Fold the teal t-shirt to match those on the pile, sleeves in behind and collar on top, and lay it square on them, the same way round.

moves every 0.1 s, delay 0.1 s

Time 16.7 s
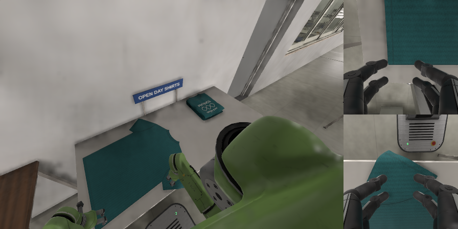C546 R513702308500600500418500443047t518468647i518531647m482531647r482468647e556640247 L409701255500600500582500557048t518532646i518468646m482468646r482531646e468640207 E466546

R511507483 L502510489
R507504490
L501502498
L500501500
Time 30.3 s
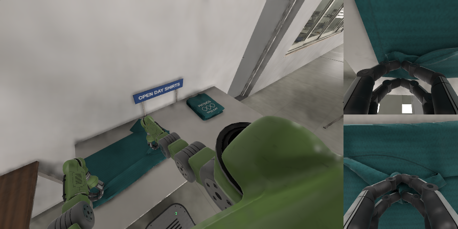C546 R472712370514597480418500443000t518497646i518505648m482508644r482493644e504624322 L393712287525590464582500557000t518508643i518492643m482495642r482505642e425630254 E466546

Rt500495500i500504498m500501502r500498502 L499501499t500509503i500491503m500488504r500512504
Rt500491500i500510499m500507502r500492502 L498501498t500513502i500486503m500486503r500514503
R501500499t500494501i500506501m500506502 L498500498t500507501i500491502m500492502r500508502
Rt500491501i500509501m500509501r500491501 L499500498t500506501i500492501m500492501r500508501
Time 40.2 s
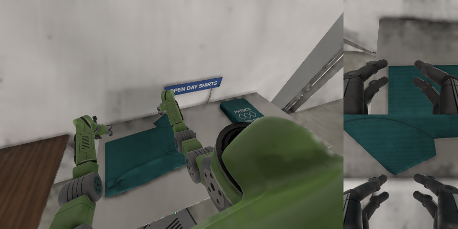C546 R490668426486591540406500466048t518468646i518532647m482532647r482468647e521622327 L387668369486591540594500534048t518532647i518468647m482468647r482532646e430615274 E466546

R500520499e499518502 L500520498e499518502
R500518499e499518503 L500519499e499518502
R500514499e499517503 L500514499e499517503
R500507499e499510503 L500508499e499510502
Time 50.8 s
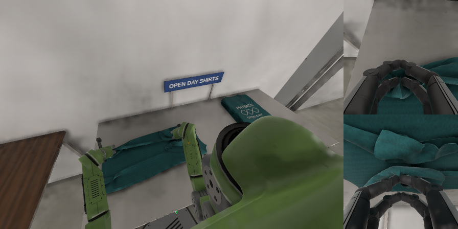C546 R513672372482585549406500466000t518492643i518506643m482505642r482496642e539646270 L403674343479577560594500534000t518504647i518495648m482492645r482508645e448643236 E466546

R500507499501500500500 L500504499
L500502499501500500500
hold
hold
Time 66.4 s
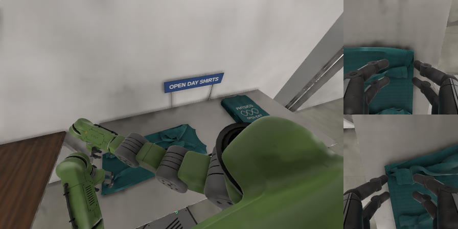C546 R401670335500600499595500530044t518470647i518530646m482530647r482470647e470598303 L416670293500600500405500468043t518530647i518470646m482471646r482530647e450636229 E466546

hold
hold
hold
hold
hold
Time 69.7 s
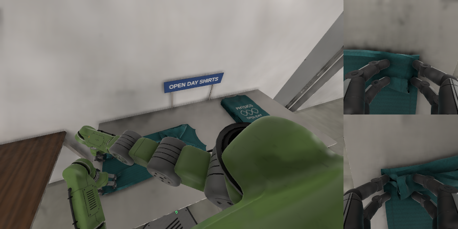C546 R400683336501600501594499534038t518474646i518528646m482526646r482475646e466595305 L416683294504600502406505467036t518526646i518475646m482474646r482525646e450642228 E466546

Rt500523492i500468488m500470487r500530487e505510499 Lt500479493i500529488m500530488r500471488
R504502500t500516495i500479493m500481493r500519493 L503503500t500489497i500515495m500516495r500485495
Rt500508498i500489497m500490498r500510497 Lt500495500i500507499m500510498r500491498
R504501500t500504500i500494499m500495500r500505500 L503502499t500498501i500502501m500505500r500495500
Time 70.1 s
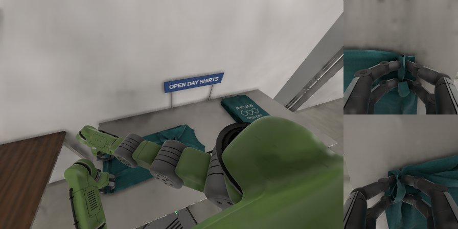C546 R401683336501600500594499534006t518488643i518509641m482508641r482492641e468600304 L417683294504600502406505467003t518512642i518493641m482490642r482509642e451642227 E466546

Rt500498502i500503503m500504503r500496503 L503503500t500503503i500494504m500497503r500503503
R504502500t500493503i500510504m500511505r500489504 L504503500t500507503i500488505m500490504r500509504
R505502500t500495503i500508504r500490504 Lt500505503i500490504m500492504
Ri500508504m500509504 L503504500t500505503i500492503m500492503r500507503
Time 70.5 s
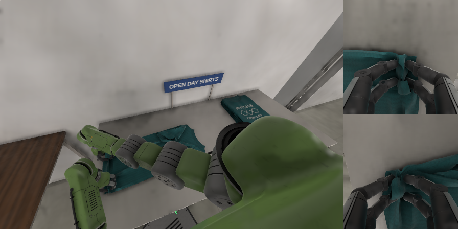C546 R402683336500600500594500534015t518483646i518513644m482514645r482486645e469602304 L418683294504600502406505467013t518515645i518486645m482486645r482515645e451642228 E466546

R504503500t500501501i500503503m500502502r500500501 L503504500t500502502i500498502m500498502r500501501
R504504500t500504498i500497499m500494498r500506498 Lt500498500i500505499m500504499r500494498
R505504500t500513495i500484494m500480492r500519493 L503505500t500490496i500516493m500515494r500483493
Rt500521490i500474487m500470485r500528486 Lt500482492i500527487m500526488r500473487
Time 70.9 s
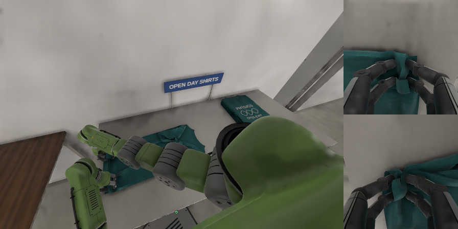C546 R402683336500600500594500534013t518484646i518513645m482514646r482486645e470603304 L419683294504600502406505467013t518515646i518486646m482486646r482515646e451642228 E466546

R504503500t500524487i500468481m500468480r500531481 L503504500t500479489i500531482m500531482r500469482
R504502500t500525486i500466478m500467478r500533478 L503503499t500477488i500531481m500533480r500468480
Rt500526485i500465476m500465476r500535476 L503503499t500475485i500534477m500536476r500465476
R504502500t500527484i500463474m500463474r500537474 L503503500t500473483i500536474m500538473r500462473
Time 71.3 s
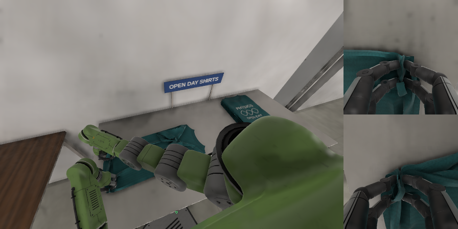C546 R403683336500600500594500534003t518490644i518509643m482508643r482492643e471605304 L419683294504600502406505467001t518510644i518492643m482491643r482509643e451642228 E466546

Rt500528483i500462473m500463473r500537473 L504503500t500473483i500537473m500538472r500461473
R504502500r500538473 L504503500
R504502500 L504503500
hold
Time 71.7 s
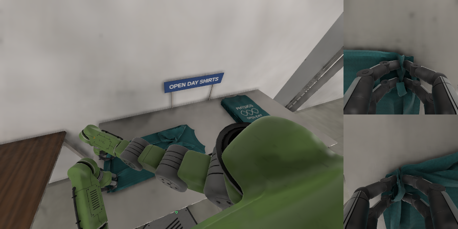C546 R404683337500600500594500534003t518490644i518509643m482507643r482492643e472606304 L420683295504600502406505467001t518510644i518492643m482491643r482509643e452642227 E466546

Lm500539472
Lr500461472
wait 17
R503496501e503510500 L503497500
R505490501499500501500e507512499 L504491500499500501500e499502503
R507485501499500502500 L505486501499500502500t500472483i500538473
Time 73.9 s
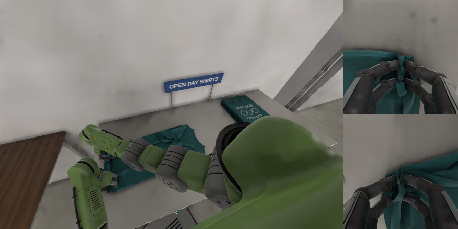C546 R404681337500600500594500534003t518490644i518509643m482507643r482492643e473607303 L421682295505600502406505467001t518510644i518493643m482491644r482509643e452642228 E466546

R507480502499500503500 L507482502499500502500
R509480501499500502500 L509480502499500502500
R510479502500500502500 L509479502499499503500i500538472
R511480503 L511479503t500472482
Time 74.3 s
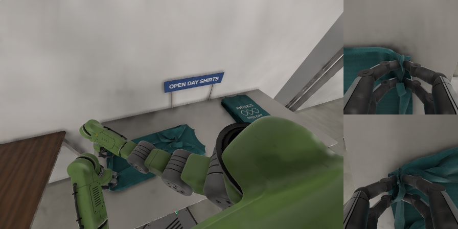C546 R407674337497600499594503534002t518490644i518509643m482507643r482492643e478612303 L423674295502600501406502467001t518510644i518493643m482491644r482509643e452639229 E466546

R512480504 L512480504
R513480505499500500500 L513481505
R515482505 L514483505
R515484505 L515484505
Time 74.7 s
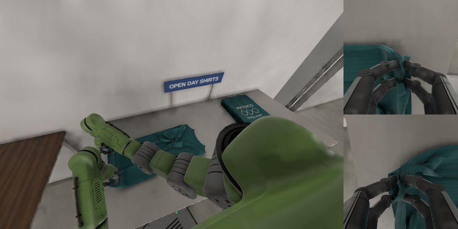C546 R411665339495600499594505534002t518490644i518509643m482507643r482492643e482613303 L427665297500600500406500466001t518510644i518493643m482492644r482509643e453631230 E466546

R515486505 L515486505
R513489505 L514489504
R511491504 L512492504
R507495502 L507496502
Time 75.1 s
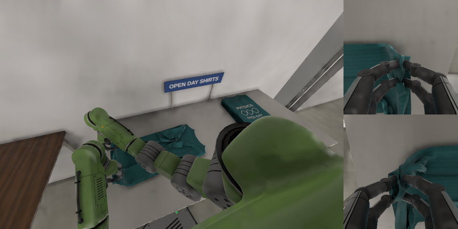C546 R417659341495600498594505534002t518490644i518509643m482507643r482492643e485613304 L433659299500600500406500466001t518510644i518493643m482492644r482509643e453625230 E466546

hold
hold
hold
hold
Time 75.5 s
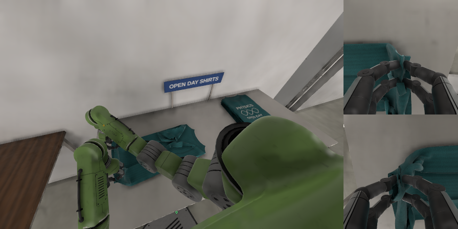C546 R419657342495600498594505534002t518490644i518509643m482507643r482492643e486613304 L435657300500600500406500466001t518510644i518493643m482492644r482509643e454624230 E466546

hold
hold
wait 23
B499494500
B496484500
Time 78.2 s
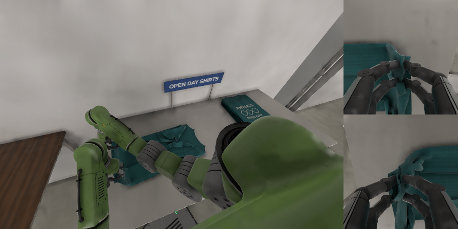C546 R419657342496600498594505534002t518490644i518509643m482507643r482492643e486613304 L435657300500600500406500466001t518510644i518493643m482492644r482509643e454624230 E466546

B492472500
B489461500
B487452500
B486444500
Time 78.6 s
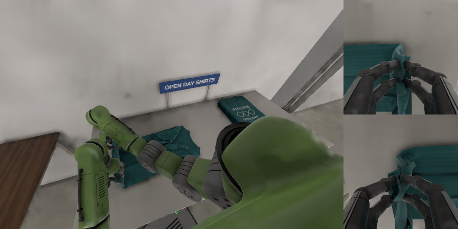C546 R420657343496600498594505534002t518490644i518509643m482507643r482492643e485613304 L436658300500600500406500466001t518510644i518493643m482492644r482509643e452624230 E466546

B484439500
B483437500
B483437500
B484438500
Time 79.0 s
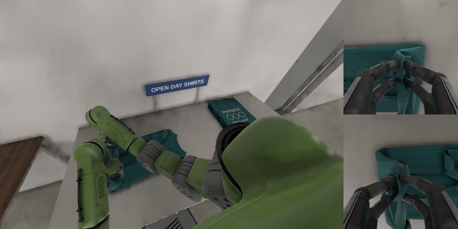C546 R419657342496600498594505534002t518490644i518509643m482507643r482492643e483613302 L435658300500600500406500466001t518510644i518493643m482492644r482509643e451624229 E466546

B484442500
B486448500
B488456499
B491465500
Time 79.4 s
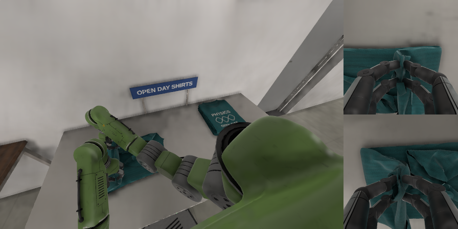C546 R418657342495600498594505534002t518490644i518509643m482507643r482492643e482613303 L434657300499600500406500466001t518510644i518493643m482492644r482509643e450624229 E466546

B494476500
B497488500
hold
hold
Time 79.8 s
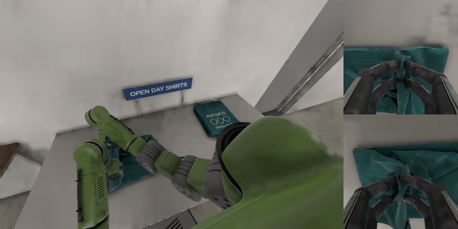C546 R418657342495600498594505534002t518490644i518509643m482507643r482492643e484613303 L434657300499600500406499466001t518510644i518493643m482492644r482509643e452624230 E466546

hold
hold
hold
hold
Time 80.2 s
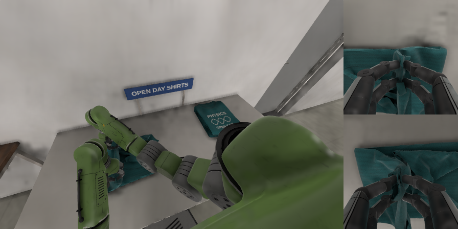C546 R419657342496600498594505534002t518490644i518509643m482507643r482492643e486613304 L435658300500600500406500466001t518510644i518493643m482492644r482509643e454624231 E466546

hold
hold
hold
hold
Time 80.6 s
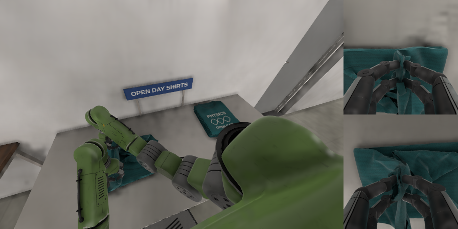C546 R419657342496600498594505534002t518490644i518509643m482507643r482492643e486613304 L435657300500600500406500466001t518510644i518493643m482492644r482509643e454624230 E466546

hold
hold
hold
hold
hold
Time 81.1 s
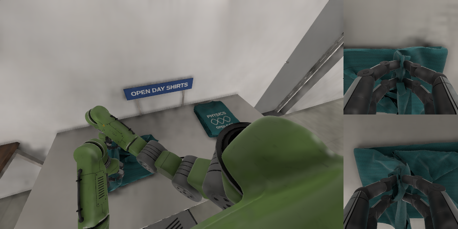C546 R419657342496600498594505534002t518490644i518509643m482507643r482492643e486613304 L435657300500600500406500466001t518510644i518493643m482492644r482509643e454624230 E466546

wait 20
R501499499 L501499499
R501494499e499492501 L501494499e500492501
R501486500e499484501 L501486500e500485501
R501478500e499478501 L501479500e500477502
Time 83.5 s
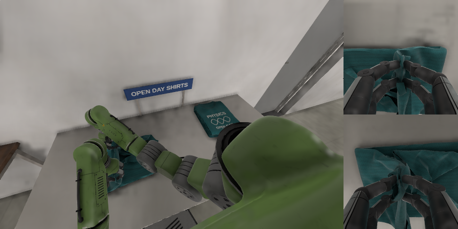C546 R419657342496600498594505534002t518490644i518509643m482507643r482492643e486613304 L435657300500600500406500466001t518510644i518493643m482492644r482509643e454624230 E466546

R501474499e499475501 L501474499e500472501
R501474499e499474501 L501474499e500472501
R501476499e499474501 L501477499e500474501
R501478500e499476501 L501479499e500477501
